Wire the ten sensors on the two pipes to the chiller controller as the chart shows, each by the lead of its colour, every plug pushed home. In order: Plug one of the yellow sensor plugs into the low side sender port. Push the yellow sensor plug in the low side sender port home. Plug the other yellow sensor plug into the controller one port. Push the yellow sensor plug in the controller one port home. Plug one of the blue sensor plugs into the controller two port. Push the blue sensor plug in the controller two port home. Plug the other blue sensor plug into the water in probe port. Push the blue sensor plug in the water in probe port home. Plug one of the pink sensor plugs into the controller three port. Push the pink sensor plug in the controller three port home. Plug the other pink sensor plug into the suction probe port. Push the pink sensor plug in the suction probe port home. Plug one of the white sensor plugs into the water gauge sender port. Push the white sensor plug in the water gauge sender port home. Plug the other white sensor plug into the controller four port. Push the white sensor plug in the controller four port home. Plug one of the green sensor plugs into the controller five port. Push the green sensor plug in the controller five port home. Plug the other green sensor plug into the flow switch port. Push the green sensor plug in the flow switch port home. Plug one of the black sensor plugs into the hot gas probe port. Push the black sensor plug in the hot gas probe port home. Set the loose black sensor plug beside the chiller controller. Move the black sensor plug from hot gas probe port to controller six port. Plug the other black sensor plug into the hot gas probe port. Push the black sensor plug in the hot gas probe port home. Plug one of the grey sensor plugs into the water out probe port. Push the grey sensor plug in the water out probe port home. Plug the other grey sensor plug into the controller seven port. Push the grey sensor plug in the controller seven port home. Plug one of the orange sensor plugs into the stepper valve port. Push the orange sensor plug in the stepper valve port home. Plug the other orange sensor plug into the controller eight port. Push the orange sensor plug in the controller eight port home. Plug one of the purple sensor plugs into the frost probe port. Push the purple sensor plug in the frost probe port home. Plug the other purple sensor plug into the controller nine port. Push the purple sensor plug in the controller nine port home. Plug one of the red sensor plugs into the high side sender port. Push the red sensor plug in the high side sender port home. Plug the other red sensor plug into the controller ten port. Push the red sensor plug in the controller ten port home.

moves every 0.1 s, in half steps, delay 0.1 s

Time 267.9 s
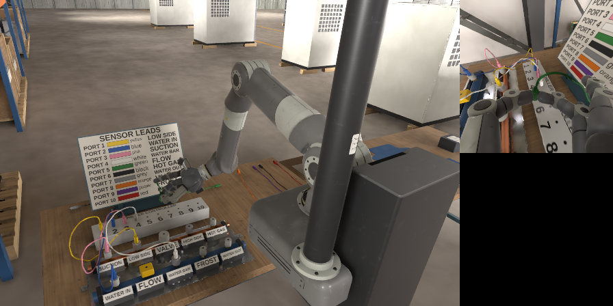C527 R433688512416549476477508597006t500483659i530595676m500512661r470595676e511568489

R445538511513490496500e459546485
R463530508508496499500
R480518503504500499500
R492508501
R498504500t500517489i500499500m500473482r500499500
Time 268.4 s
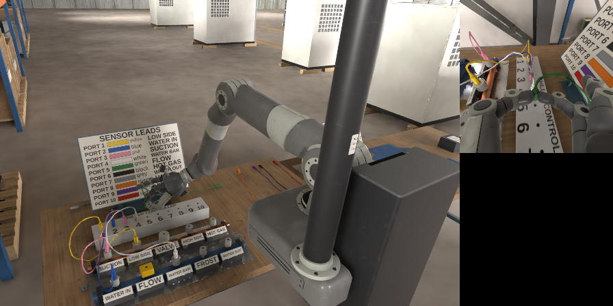C527 R422696515419552474470501595006t500483659i530595676m500512661r470595676e506577487

R500502500t500514492i500497501m500478487r500497501
Rt500510494i500495502m500483490r500495502
Ri500498501m500485491r500498501
Rt500510494i500501500r500501500
hold
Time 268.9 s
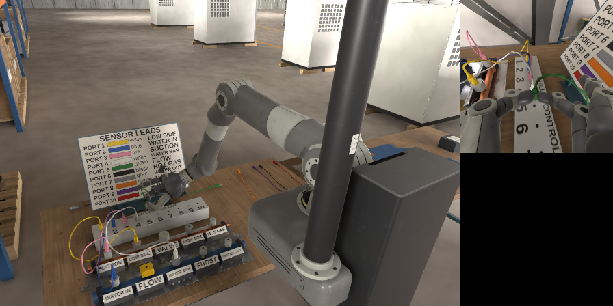C527 R422697515419553474470501595006t500483659i530593677m500511661r470593677e505577487

hold
R500506500
R502512500501500504500
R502522500499500506500i500501499r500501499
R504530501499500508500
R504532499499500506500
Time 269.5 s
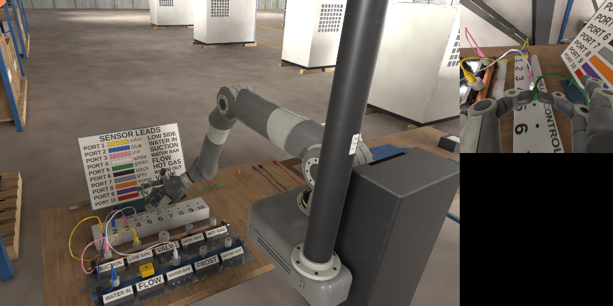C527 R422700515417550474470500595006t500483659i530593677m500511661r470593677e506580488

R502528500499500504500
R500522500
R500518500
R500512500
R502514500
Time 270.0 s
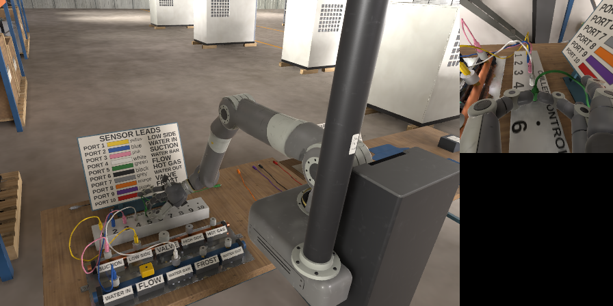C527 R422707515416547474470500595006t500483659i530594676m500511661r470594676e508589490

R502516500t500512493m500482489
R504516499500500500500t500513492i500501500m500480487
R504514499t500515491m500477485
R504512499t500516490m500475483
R502512500t500518489m500473481
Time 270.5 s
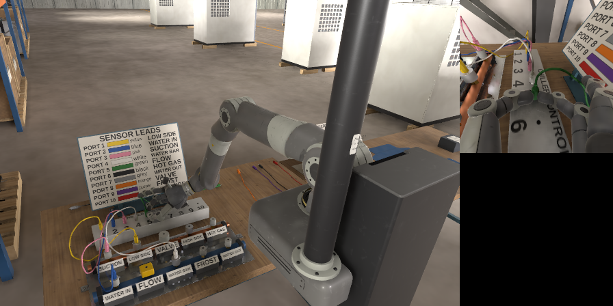C527 R422708515416547474470500595006t500483659i530595676m500511661r470594676e508592490

Rt500519488m500472480
hold
hold
hold
hold
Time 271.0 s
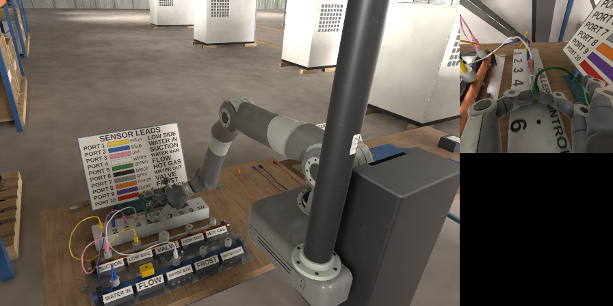C527 R422709515416547474470500595005t500483659i530595676m500511661r470594676e508592490

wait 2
Rt500517489i500502499m500474482r500503499
Rt500509494i500514493m500487490r500515493
Rt500499497i500522487m500502497r500519490
Rt500496499i500520488m500508499r500521487
Rt500495500i500516489m500509500r500516489
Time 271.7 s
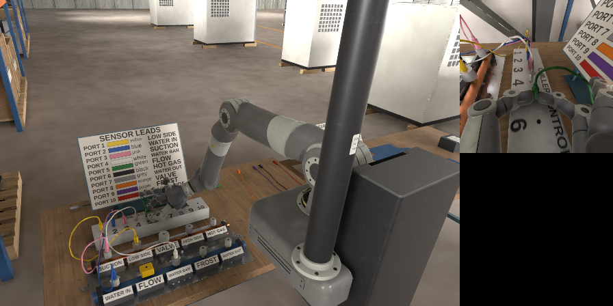C527 R422709515416547474470500595006t500482658i530611668m500512659r470609669e508592490

Rt500496500i500511491m500508501r500513490
Rt500498500m500503500r500507494
hold
Ri500504496
R498498498
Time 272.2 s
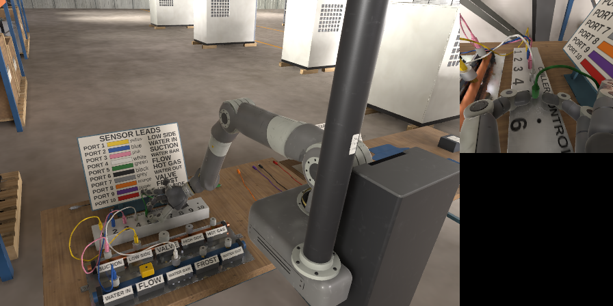C527 R422710515416547474470500595018t500478658i530621660m500520660r470624657e508593490

R493494497
R491492495i500503497
R491492495
R493494495
R495496497
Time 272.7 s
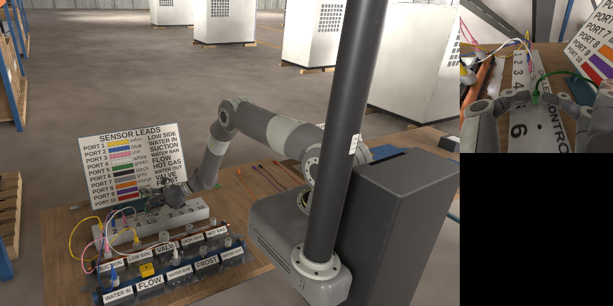C527 R420708514416547474470500595018t500478658i530621660m500520660r470625657e507591489

Ri500503497
hold
hold
Ri500503497
hold
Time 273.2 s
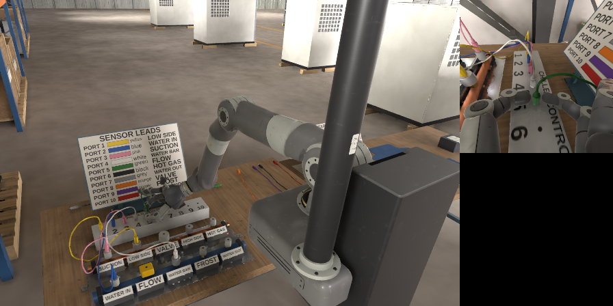C527 R420708514416547474470500595018t500478658i530620661m500520660r470625657e507591489

Ri500503497
Ri500503497
Ri500503497
Rt500505500i500507494m500495500
hold
